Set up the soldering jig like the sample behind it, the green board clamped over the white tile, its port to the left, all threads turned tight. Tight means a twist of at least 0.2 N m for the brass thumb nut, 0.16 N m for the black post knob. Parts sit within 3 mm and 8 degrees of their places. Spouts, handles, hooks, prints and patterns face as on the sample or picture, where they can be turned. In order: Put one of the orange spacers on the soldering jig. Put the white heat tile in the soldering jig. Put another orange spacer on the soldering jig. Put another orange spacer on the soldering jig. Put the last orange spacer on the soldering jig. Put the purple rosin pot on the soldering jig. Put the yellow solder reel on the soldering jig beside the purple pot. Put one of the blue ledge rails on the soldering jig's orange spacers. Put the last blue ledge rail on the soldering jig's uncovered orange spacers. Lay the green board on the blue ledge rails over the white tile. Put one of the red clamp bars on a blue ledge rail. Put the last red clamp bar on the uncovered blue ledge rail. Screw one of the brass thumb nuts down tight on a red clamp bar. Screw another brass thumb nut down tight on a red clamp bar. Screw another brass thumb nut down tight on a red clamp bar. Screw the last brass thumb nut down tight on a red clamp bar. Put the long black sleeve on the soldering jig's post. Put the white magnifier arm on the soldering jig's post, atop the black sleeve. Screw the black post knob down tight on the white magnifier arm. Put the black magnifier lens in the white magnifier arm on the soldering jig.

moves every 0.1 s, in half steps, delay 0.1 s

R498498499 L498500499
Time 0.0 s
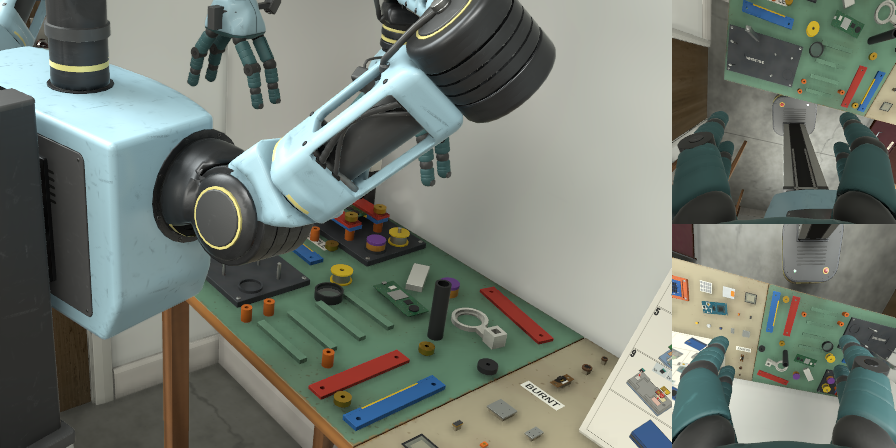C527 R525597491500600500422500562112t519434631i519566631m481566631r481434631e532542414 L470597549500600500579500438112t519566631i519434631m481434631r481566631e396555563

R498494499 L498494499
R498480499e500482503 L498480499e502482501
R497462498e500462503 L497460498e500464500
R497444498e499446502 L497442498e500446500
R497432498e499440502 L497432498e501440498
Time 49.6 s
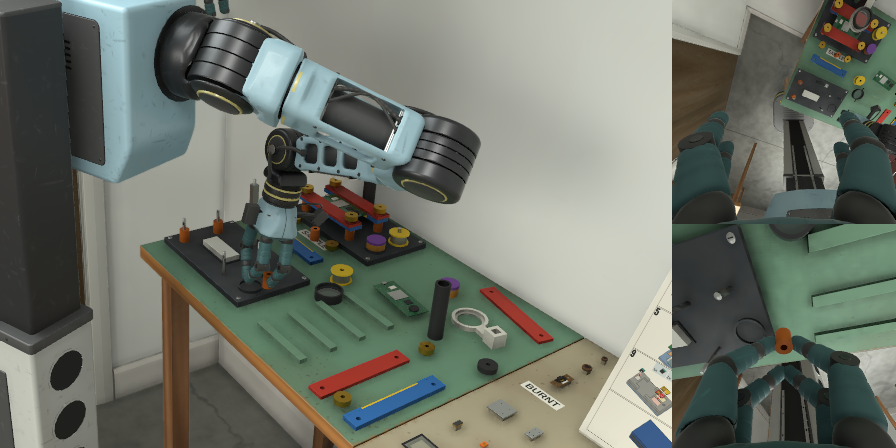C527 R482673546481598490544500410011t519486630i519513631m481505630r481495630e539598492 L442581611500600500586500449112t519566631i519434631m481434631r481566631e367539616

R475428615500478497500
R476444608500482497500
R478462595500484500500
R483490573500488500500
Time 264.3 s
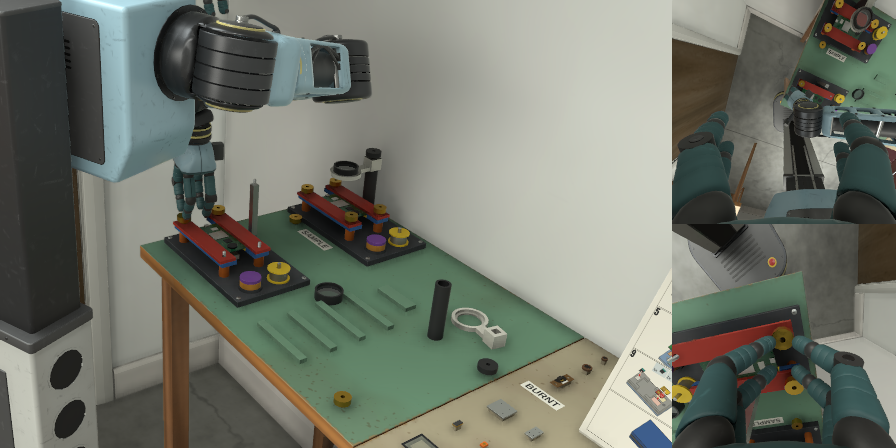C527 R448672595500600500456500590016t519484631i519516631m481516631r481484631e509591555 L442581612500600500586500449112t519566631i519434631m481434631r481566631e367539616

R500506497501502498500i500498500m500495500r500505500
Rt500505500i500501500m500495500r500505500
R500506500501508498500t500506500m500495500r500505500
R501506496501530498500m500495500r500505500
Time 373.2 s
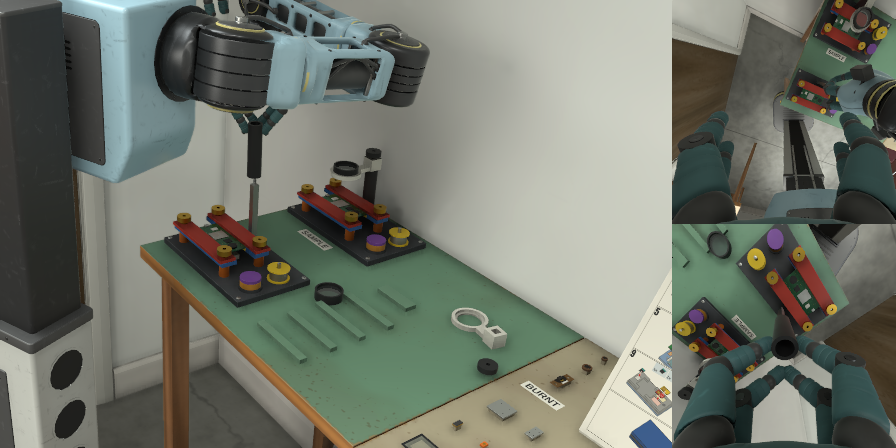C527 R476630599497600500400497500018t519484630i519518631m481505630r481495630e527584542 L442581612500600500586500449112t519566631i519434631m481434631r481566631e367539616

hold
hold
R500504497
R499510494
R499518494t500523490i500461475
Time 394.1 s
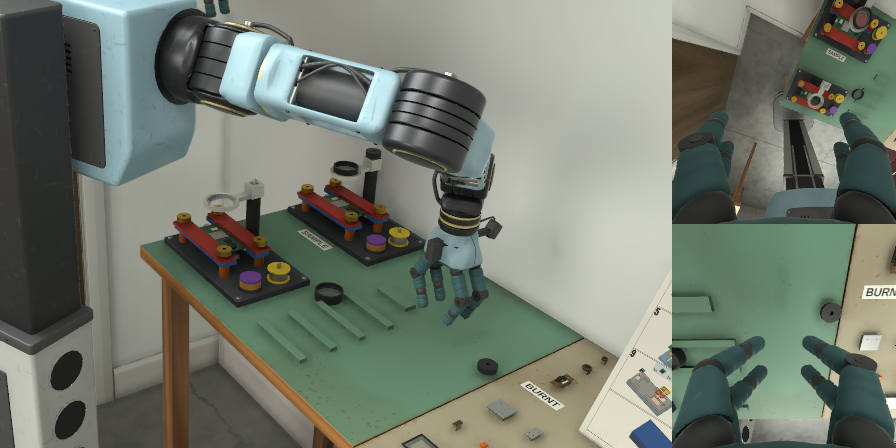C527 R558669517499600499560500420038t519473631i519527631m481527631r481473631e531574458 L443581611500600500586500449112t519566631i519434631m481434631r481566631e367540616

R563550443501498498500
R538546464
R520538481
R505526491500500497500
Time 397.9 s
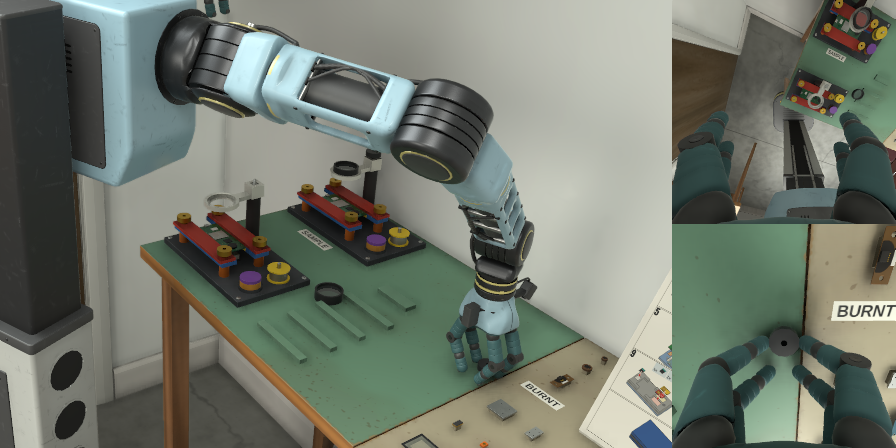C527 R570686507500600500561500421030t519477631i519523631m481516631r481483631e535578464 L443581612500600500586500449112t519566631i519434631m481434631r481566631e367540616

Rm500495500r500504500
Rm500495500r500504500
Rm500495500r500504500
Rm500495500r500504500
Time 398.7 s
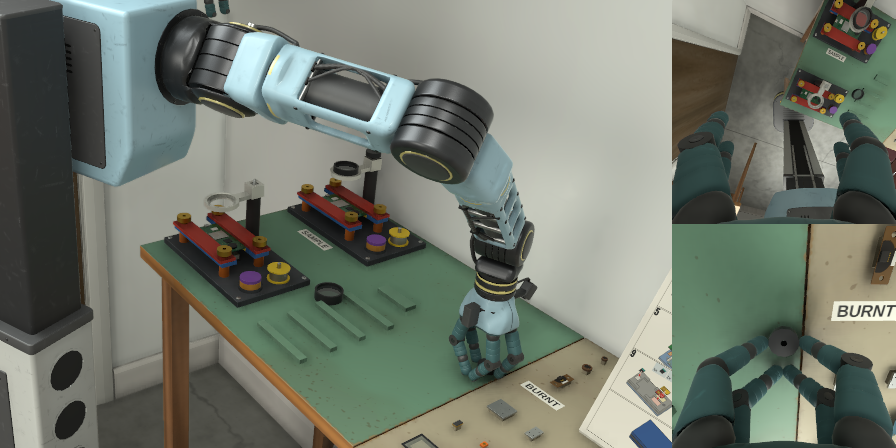C527 R570686507500600500561500421031t519476631i519523631m481506631r481492631e535578464 L443581612500600500586500449112t519566631i519434631m481434631r481566631e367540616

Rt500508498i500488497m500488494r500511495
Rt500504500i500496500m500498499r500504499
Rt500501500i500499500m500497499r500502499
Rt500507498i500488496m500487494r500512494
Rt500515494i500477490m500477486r500522487
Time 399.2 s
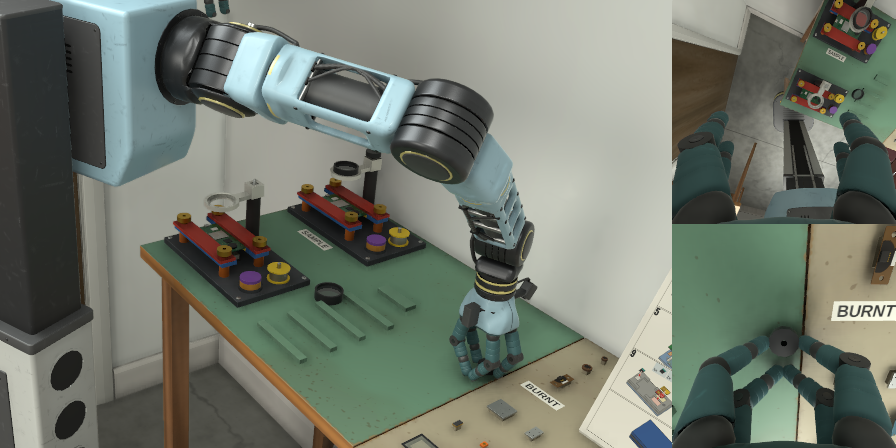C527 R570686507500600500561500421028t519478631i519522631m481506631r481492631e535578464 L443581612500600500586500449112t519566631i519434631m481434631r481566631e367540616

Rt500518493i500471487m500472482r500527483
hold
hold
R497482500500498500500
R495466503500496500500t500517493
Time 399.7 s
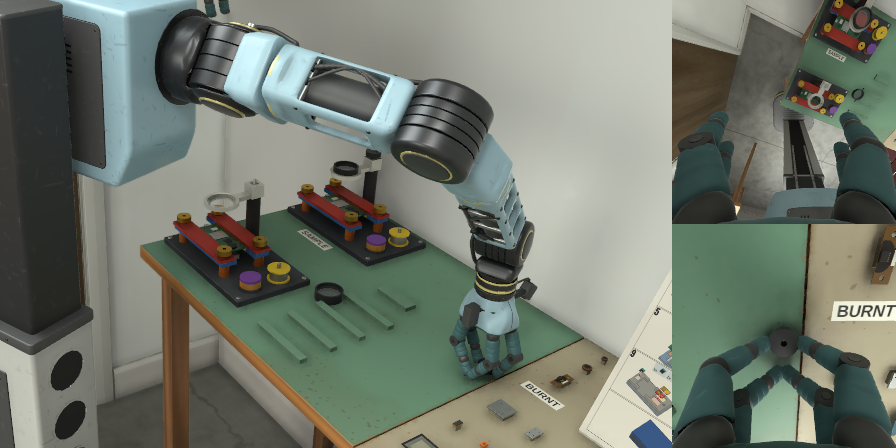C527 R570686507500600500561500421024t519480630i519520630m481503631r481494630e535578464 L443581612500600500586500449112t519566631i519434631m481434631r481566631e367540616

R479450517500488500500
R461442533500476500500
R437438557500462500500
R421436575500448500500
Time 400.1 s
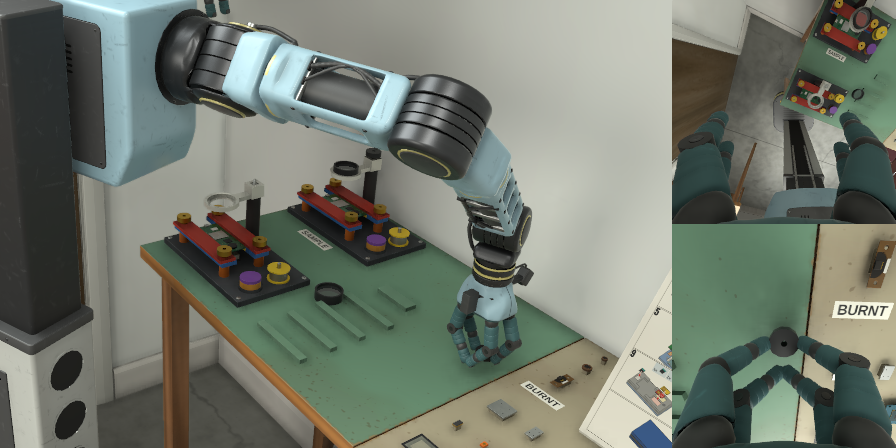C527 R568680509500600500565500424024t519480630i519520630m481503631r481494630e533576461 L443581611500600500586500449112t519566631i519434631m481434631r481566631e367540616

R411438587500438500500
R405440591500430500500
R404442592500424500500
R403444591499420502500
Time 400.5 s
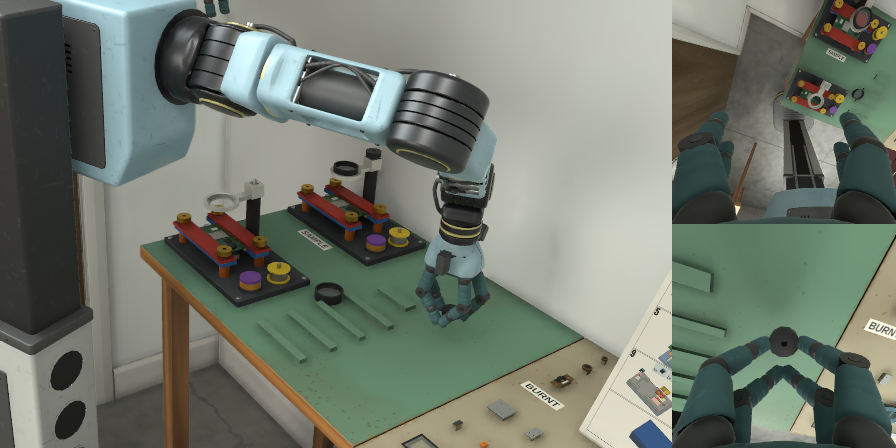C527 R555671522501600500585499448024t519480630i519520630m481503631r481494630e533575461 L443581612500600500586500449112t519566631i519434631m481434631r481566631e367540616

R403446591499418502500
R404446590499416502500
R405448591502414501500e530520559
R407448589502412501500e533516572
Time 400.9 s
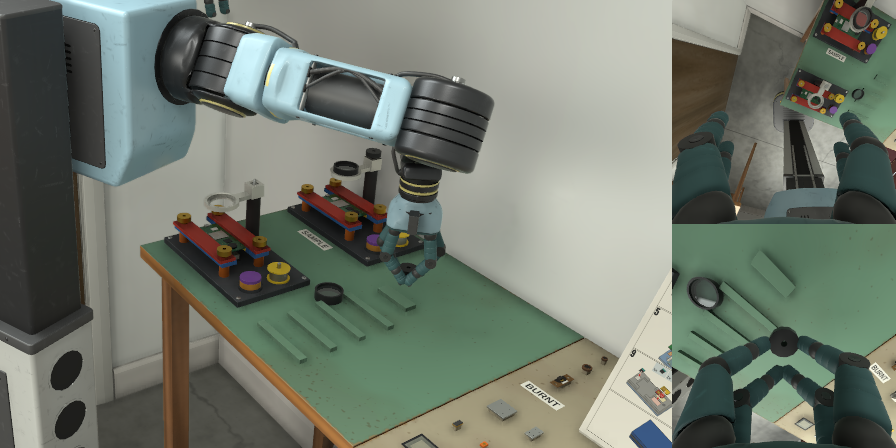C527 R540662536501600499599499489024t519480630i519520630m481503631r481494630e536577466 L443581612500600500586500449112t519566631i519434631m481434631r481566631e367540616

R407450589502412501500
R407450589500412500500
R407452589500412500500
R405452588500412500500
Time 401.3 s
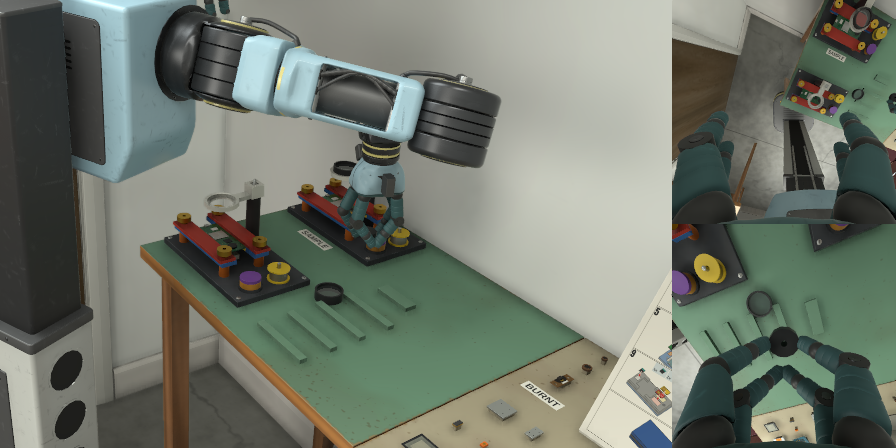C527 R525654551500600500593500537024t519480630i519520630m481503631r481494630e540580478 L443581612500600500586500449112t519566631i519434631m481434631r481566631e367539616

R404454590500414500500
R403456591500416500500
R401458593500418500500e496506634
R400460594500420500500e486500637
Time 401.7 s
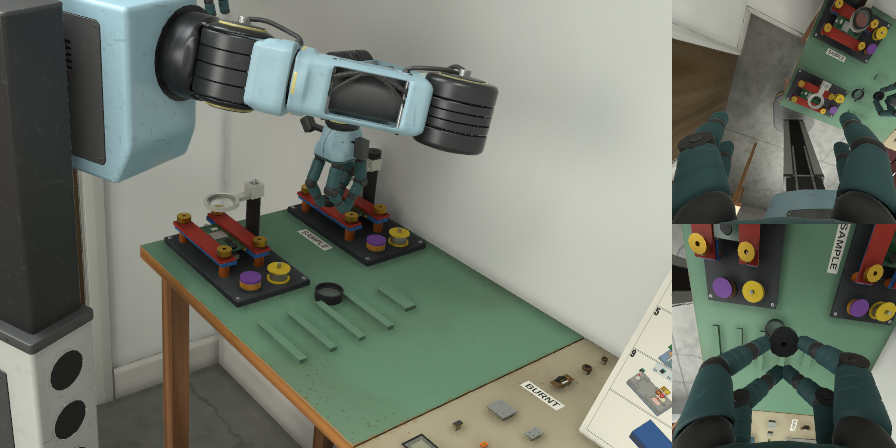C527 R511647565501600500566500576024t519480630i519520630m481503631r481494630e543583497 L443581612500600500586500449112t519566631i519434631m481434631r481566631e367539616

R399464596502422501500e472494641
R396472596502428501500
R401484590502436501500
R409496583502446501500
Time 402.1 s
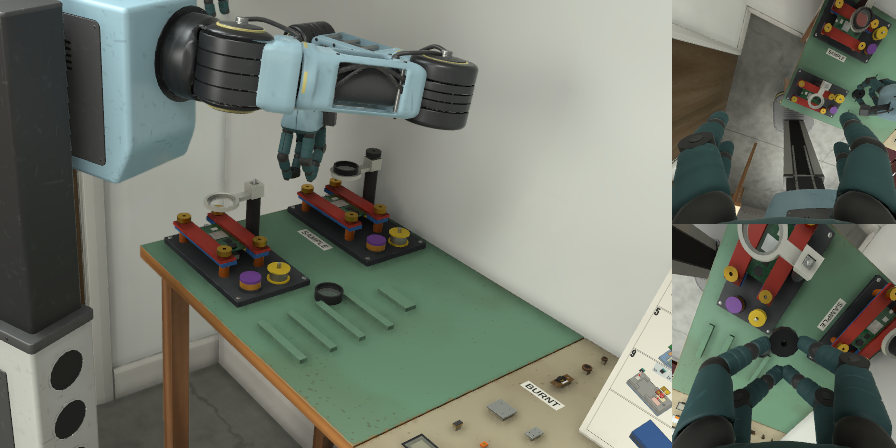C527 R495642580500600500528500596024t519480630i519520630m481503631r481494630e540583519 L442581612500600500586500449112t519566631i519434631m481434631r481566631e367539616

R427512567502458501500
R446528549502468501500
R468536528502480501500
R484538513
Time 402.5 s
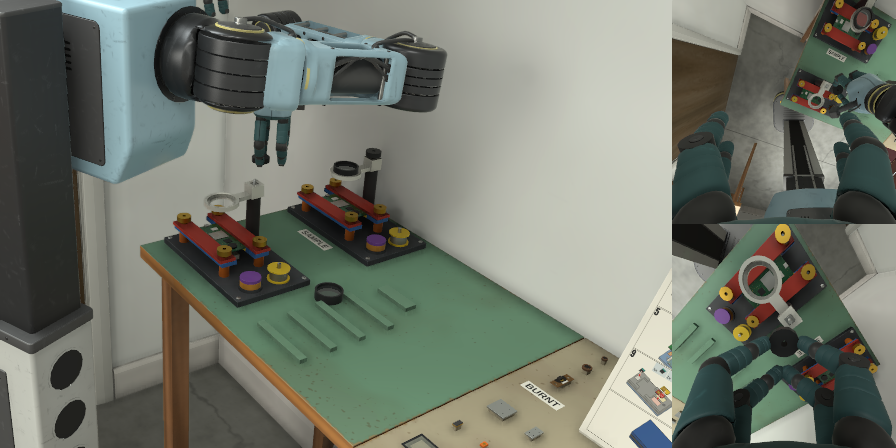C527 R482642592500600499501501600024t519480630i519520630m481503631r481494630e532584535 L442581612500600500586500449112t519566631i519434631m481434631r481566631e367540616

R495528503
hold
hold
hold
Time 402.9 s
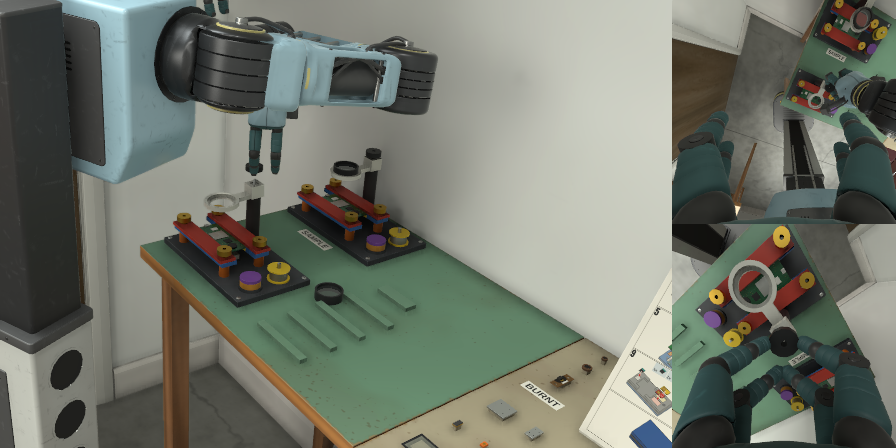C527 R480647594500600500497500600024t519480630i519520630m481503631r481494630e530586537 L442581612500600500586500449112t519566631i519434631m481434631r481566631e367540616

hold
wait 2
R501500496
hold
hold
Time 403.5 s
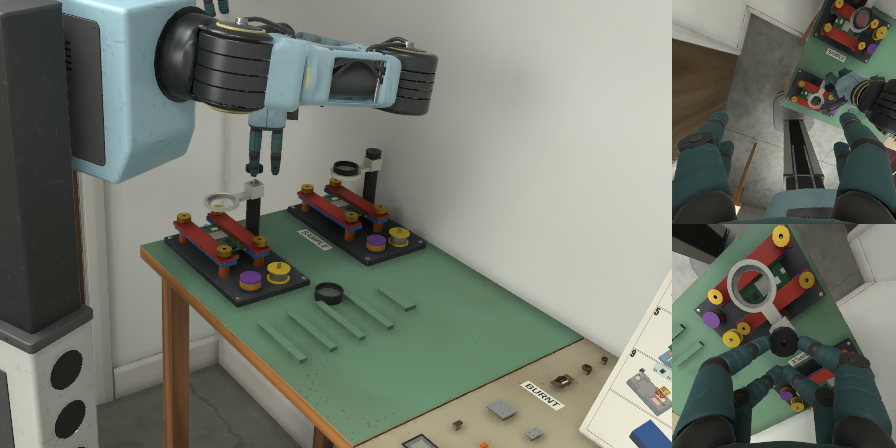C527 R480648594500600500497500600024t519480630i519520630m481503631r481494630e530586537 L442581612500600500586500449112t519566631i519434631m481434631r481566631e367540616

hold
R501498498
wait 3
R500504497
R500508497
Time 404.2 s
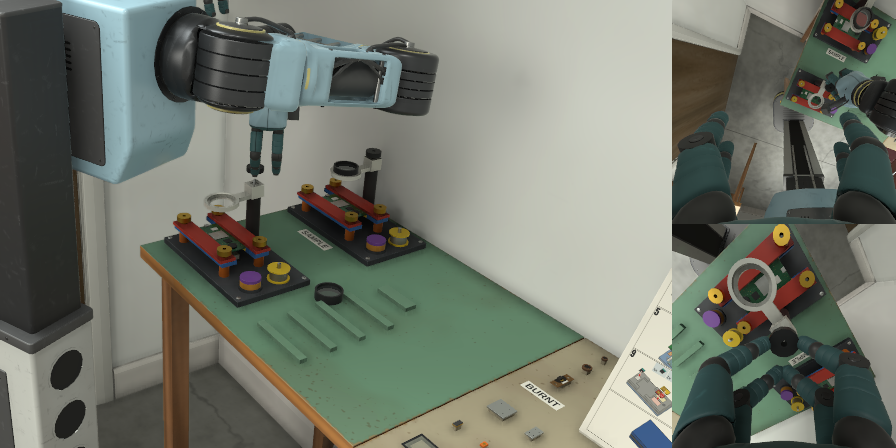C527 R481648594500600500497500600024t519480630i519520630m481503631r481494630e531586536 L442581612500600500586500449112t519566631i519434631m481434631r481566631e367540616

R500514497
R500516497
R498516496
R498514496
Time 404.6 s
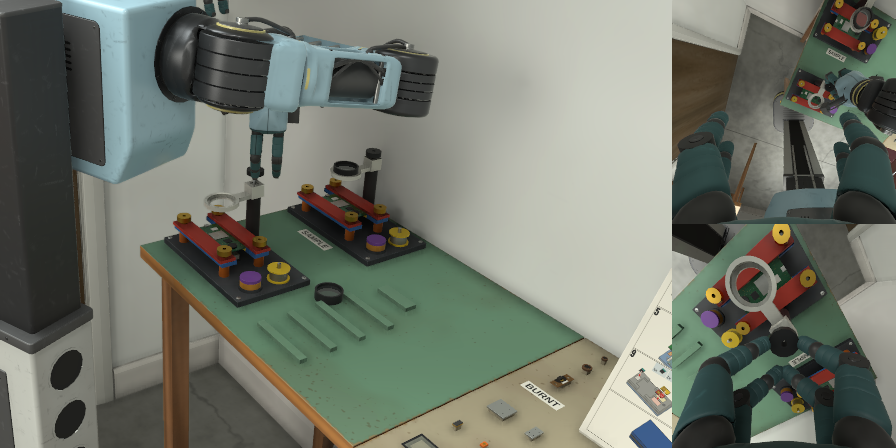C527 R481649594500600500497500600024t519480630i519520630m481503631r481494630e530587536 L442581612500600500586500449112t519566631i519434631m481434631r481566631e367540616

R500510497
R500508497t500516494i500472486
hold
R500502497
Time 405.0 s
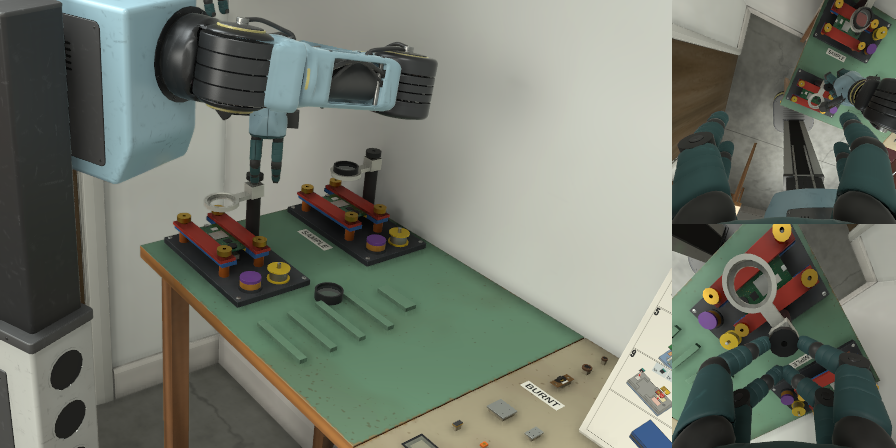C527 R481652594500600500497500600024t519480630i519520630m481503631r481494630e530588536 L442581612500600500586500449112t519566631i519434631m481434631r481566631e367540616

hold
hold
R498500493500528500500t500518493i500470485m500471480r500528481
R497500488500560500500i500469485r500529481
R495500481500600500500
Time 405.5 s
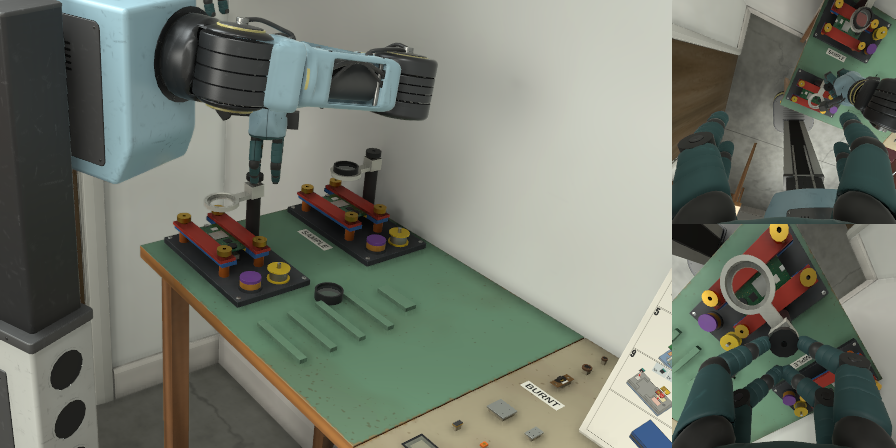C527 R481652594500600500503500600024t519480630i519520630m481503631r481494630e530588536 L442581612500600500586500449112t519566631i519434631m481434631r481566631e367540616

R492502478500628500500
R487502477500646500500
R482502481500654500500
R478502483498656499500
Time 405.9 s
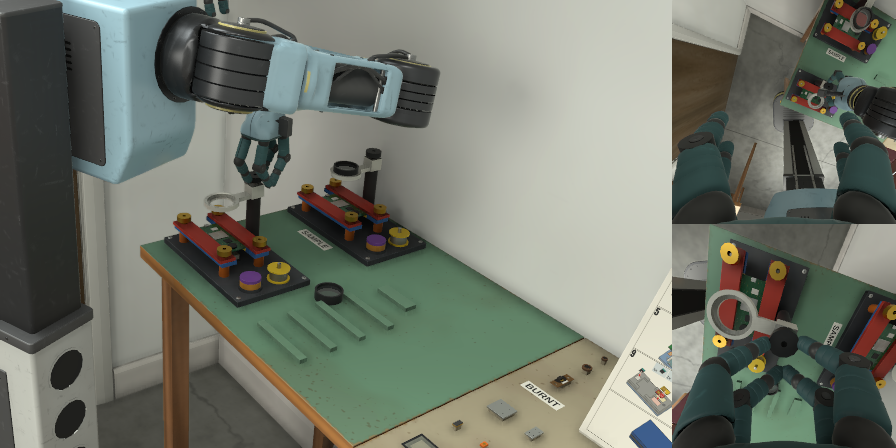C527 R480652591500600501565500576024t518480630i519520630m481503631r481494630e531590534 L442581612500600500586500449112t519566631i519434631m481434631r481566631e367540616

R476502489500656500500
R475502493500658500500
R473502499500658500500
R473502505499658502500
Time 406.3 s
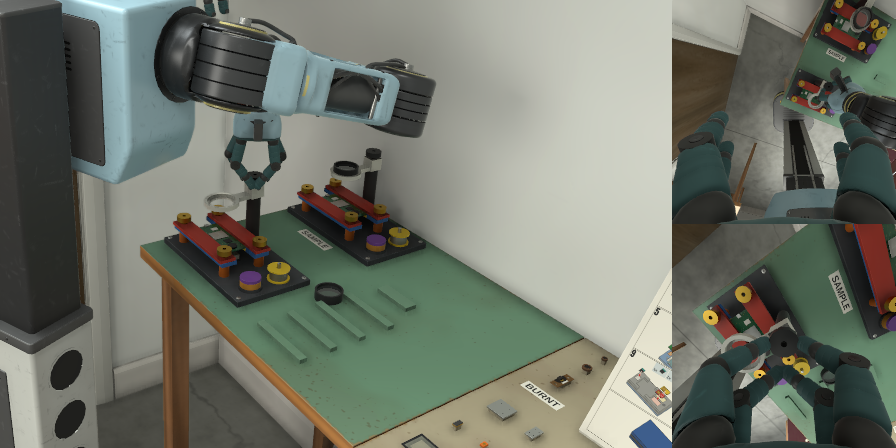C527 R476652589500600500600500500024t518480630i519520630m481503631r481494630e530593534 L442581612500600500586500449112t519566631i519434631m481434631r481566631e367540616

R477502510499658502500
R479502514500658500500
R484502518500658500500
R488502521500658500500
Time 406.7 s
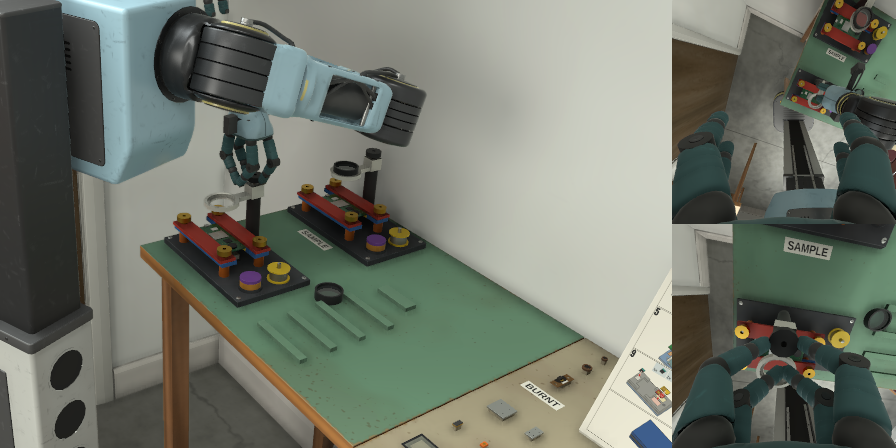C527 R472652591500600500566500424024t518480630i519520630m481503631r481494630e527598537 L442581612500600500586500449112t519566631i519434631m481434631r481566631e367540616

R493502522500658500500
R499502524500658500500
R504502524500658500500
R508502522502658501500
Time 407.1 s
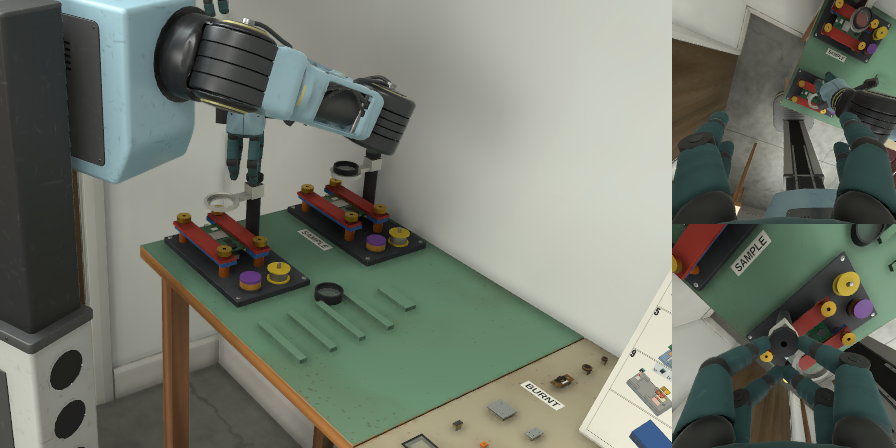C527 R471652595500600499486499401024t518480630i519520630m481503631r481494630e523602539 L442581612500600500586500449112t519566631i519434631m481434631r481566631e367540616

R514502518503658500500
R519502515501658498500
R521502512500656500500
R523502506500658500500
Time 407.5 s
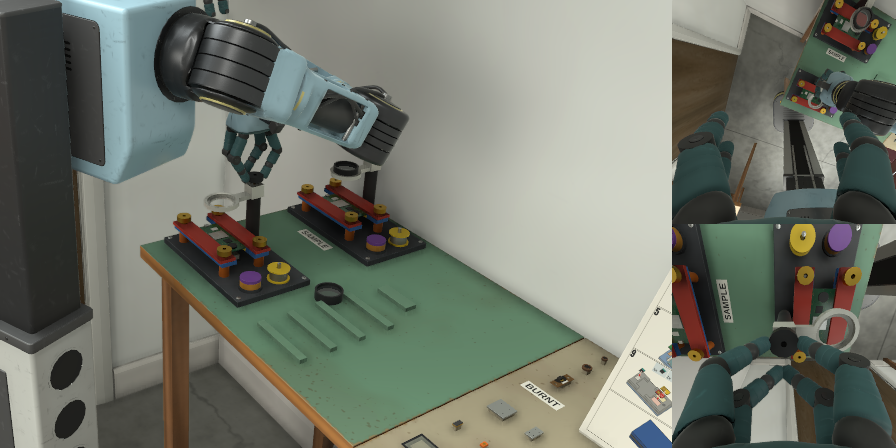C527 R473652598500600500416500446024t518480630i519520630m481503631r481494630e521605539 L442581612500600500586500449112t519566631i519434631m481434631r481566631e367540616

R524502501500654500500
R522502497501638498500
R518502494501616498500
R512502494501578498500
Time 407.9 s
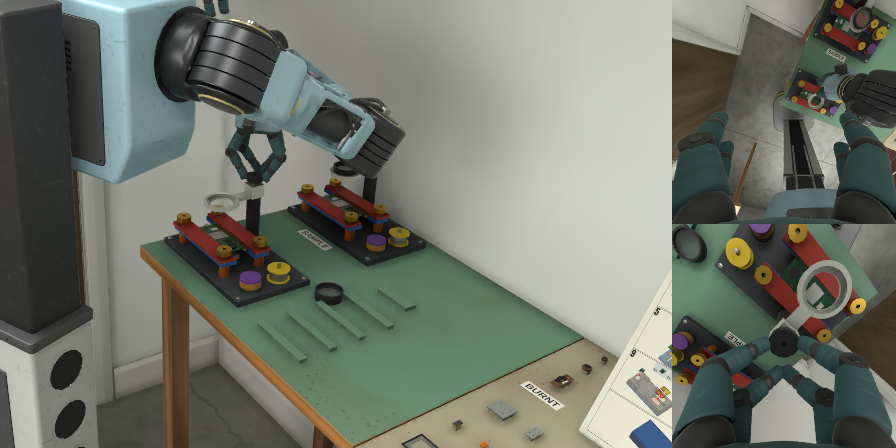C527 R477652598500600499403500524024t518480630i519520630m481503631r481494630e520610537 L442581612500600500586500449112t519566631i519434631m481434631r481566631e367540616

hold
hold
hold
hold
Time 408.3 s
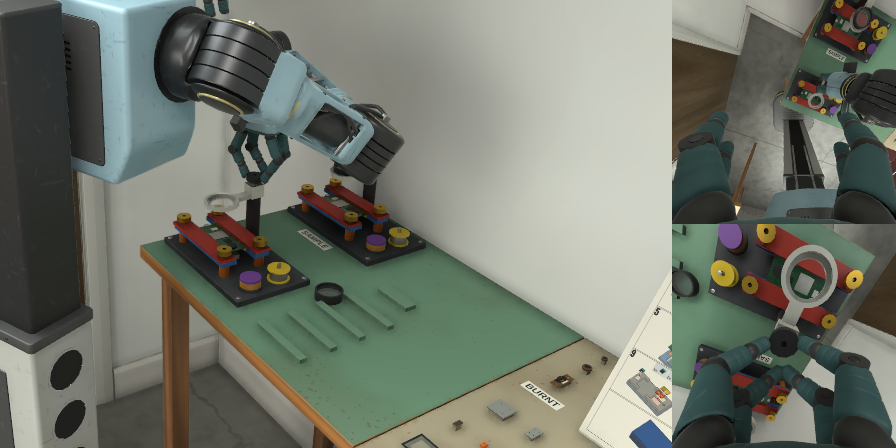C527 R478652598500600500412500548024t518480630i519520630m481503631r481494630e519611535 L442581612500600500586500449112t519566631i519434631m481434631r481566631e367540616

hold
Rt500514496i500476490m500477486r500523487
Rt500505499i500491497m500492496r500508496
R500502497500498500500t500499500i500501500m500501500r500499500
R500502497500492500500t500497500i500503500m500503500r500497500
R496502499500470500500t500495500i500505500m500505500r500495500
R490500500500440500500t500489500i500510500m500520500r500483500
